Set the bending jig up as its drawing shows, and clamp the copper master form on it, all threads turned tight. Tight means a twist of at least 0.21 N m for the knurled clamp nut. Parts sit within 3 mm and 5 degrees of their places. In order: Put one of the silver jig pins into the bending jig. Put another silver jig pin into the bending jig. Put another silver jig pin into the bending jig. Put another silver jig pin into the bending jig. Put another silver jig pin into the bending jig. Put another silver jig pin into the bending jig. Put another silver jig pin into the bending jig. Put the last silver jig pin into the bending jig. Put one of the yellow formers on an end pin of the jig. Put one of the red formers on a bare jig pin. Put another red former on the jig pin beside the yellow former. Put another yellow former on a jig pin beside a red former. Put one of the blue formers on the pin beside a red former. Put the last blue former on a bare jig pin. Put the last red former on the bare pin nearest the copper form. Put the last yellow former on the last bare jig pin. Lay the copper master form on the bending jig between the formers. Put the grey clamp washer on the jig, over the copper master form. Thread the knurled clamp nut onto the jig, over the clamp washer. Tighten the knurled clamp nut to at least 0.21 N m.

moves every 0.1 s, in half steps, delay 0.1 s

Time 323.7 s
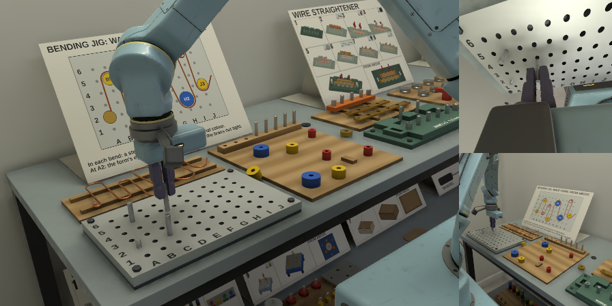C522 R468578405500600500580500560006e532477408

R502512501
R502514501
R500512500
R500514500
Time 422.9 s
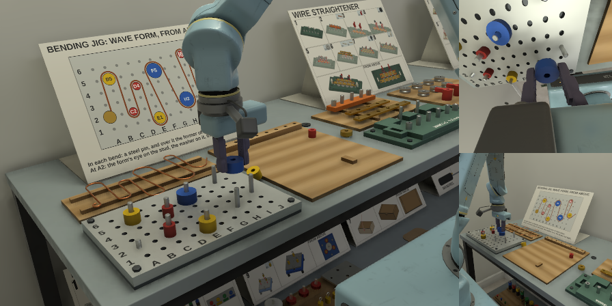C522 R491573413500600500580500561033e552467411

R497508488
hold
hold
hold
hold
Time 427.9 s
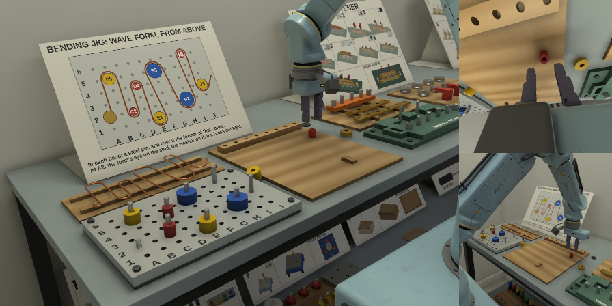C522 R538581493500600500580500560028e580479444

hold
hold
hold
hold
R500512500500500500497
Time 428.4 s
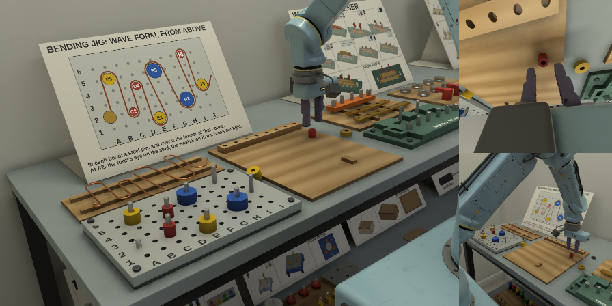C522 R538582493500600500580500560028e579480446

R499524502
R501530503
R502526501
R504520502
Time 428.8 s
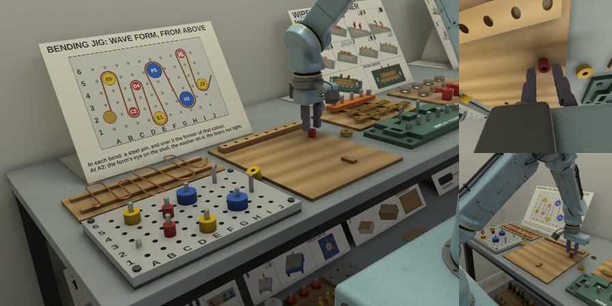C522 R538586494500600500580500560025e579482448

R505514504
hold
hold
R500500500500500500475
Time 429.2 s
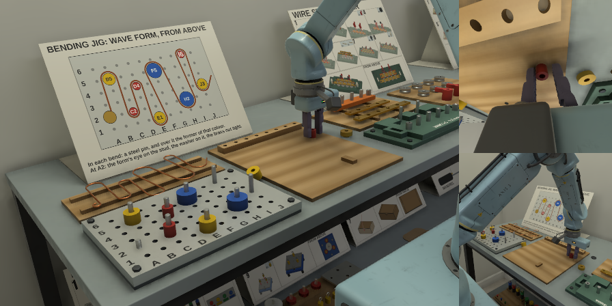C522 R539590494500600500580500560025e578483449

hold
hold
hold
hold
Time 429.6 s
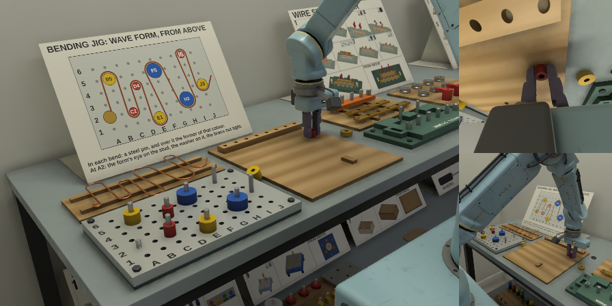C522 R539590494500600500580500560017e578483449

hold
R500488500
R496474498
R488452488
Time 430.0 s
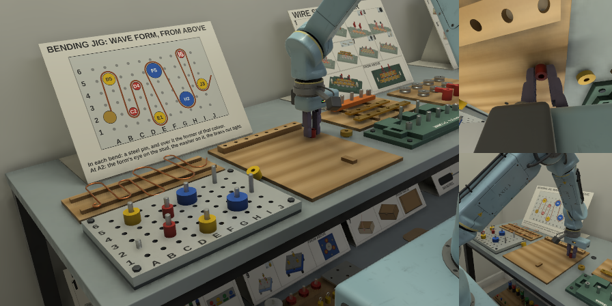C522 R539589494500600500580500560017e579483449

R477440474
R458444453
R443462439
R432480429
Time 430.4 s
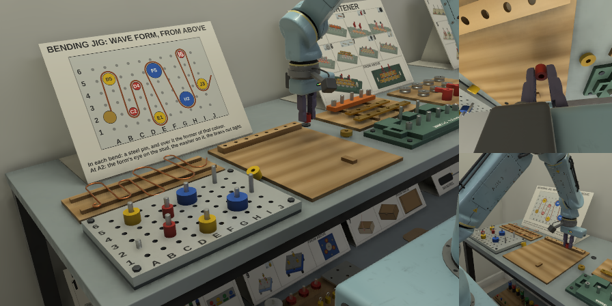C522 R534578488500600500580500560017e577476441

R432492425
R433496423e466490475
R433498423e466492475
R432498425500500500500e461494475
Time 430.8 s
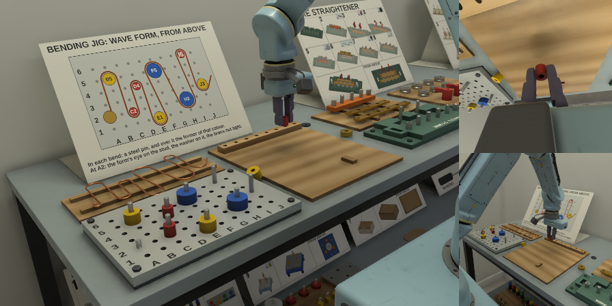C522 R519575472500600500580500560017e570473434

R428496423e458496476
R430496424
R432498425
R432498425
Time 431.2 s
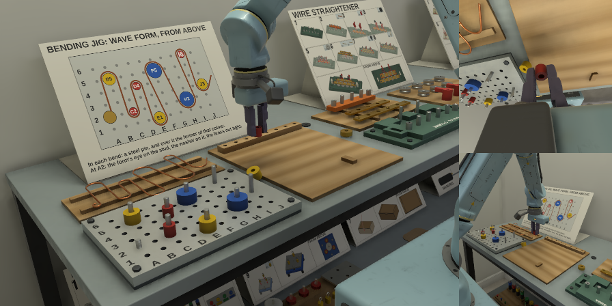C522 R506574458500600500580500560017e561471428

R432498425
R436498429500500500500
R445498440
R462502459
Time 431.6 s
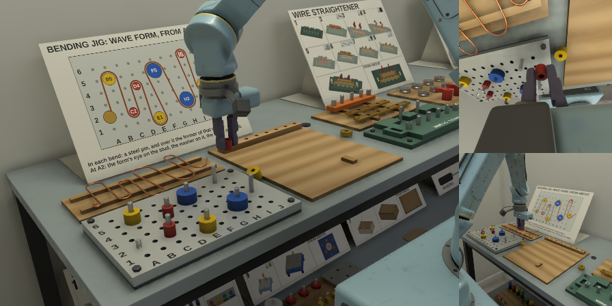C522 R489574439500600500580500560017e551472423

R481508480
R492508494
hold
hold
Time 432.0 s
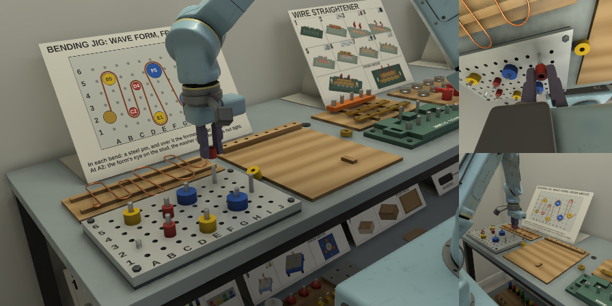C522 R484575434500600500580500560017e547473421

hold
hold
R502510496
R505520494
R504520495
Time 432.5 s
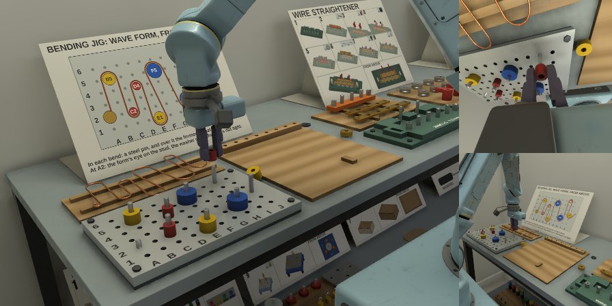C522 R484576433500600500580500560017e546474421

R501516498
R500522500
R500528500
R502530501
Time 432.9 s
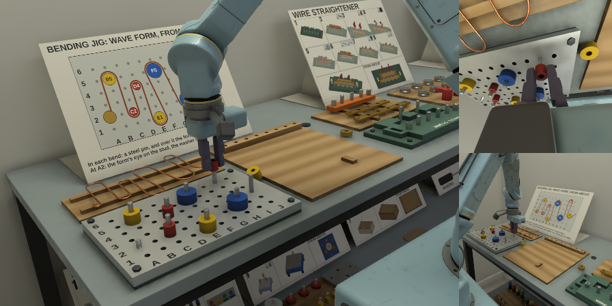C522 R484581433500600500580500560017e545475422

R502530501e489514514
R500522500e492512512
R500514500
R501506498
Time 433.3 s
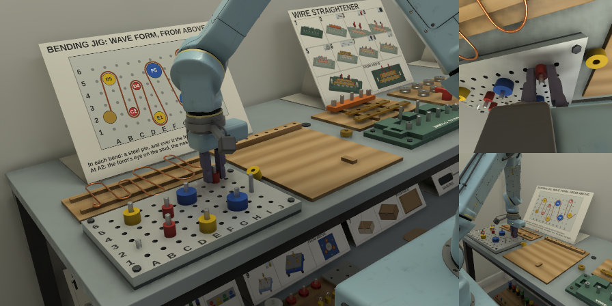C522 R484586433500600500580500560017e542478425

R500502500
hold
hold
R500502500500500500510
R500502500500500500508
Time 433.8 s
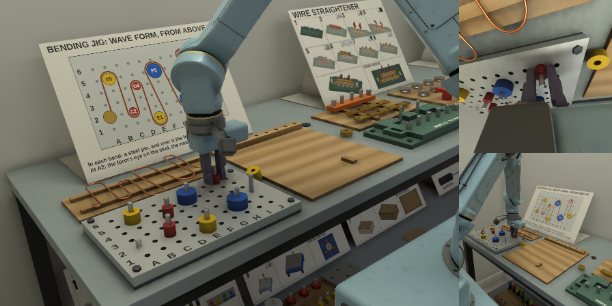C522 R484587433500600500580500560017e542478425

hold
hold
hold
hold
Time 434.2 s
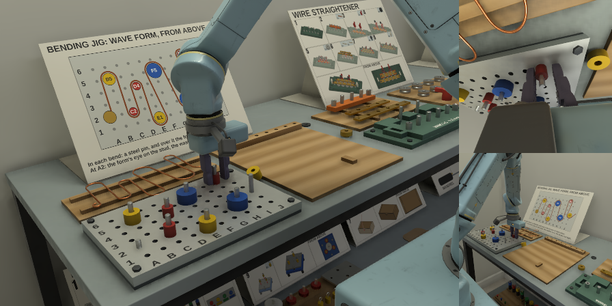C522 R484587433500600500580500560025e542478425

R498490499
R498480499
R498464499
R498454499502502501511
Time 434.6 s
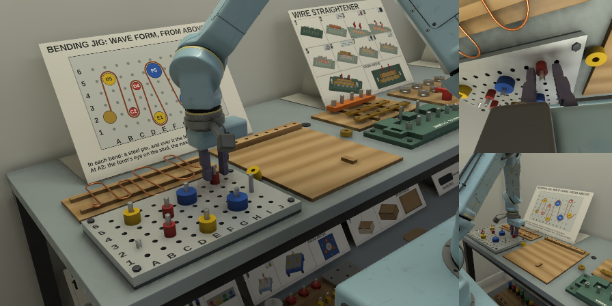C522 R484584432500600500580500560025e543477424

R504454506506516501500
R510462511508528502500
R513476515510534503500
R515488516510536503500
